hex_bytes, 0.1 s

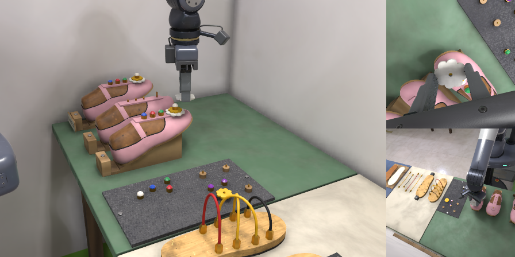R -11 344 889, 1 100 0, 10 0 -99, 42. Camera 508, 1 44 90, 100 -2 0

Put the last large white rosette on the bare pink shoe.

758707804800800800AA8
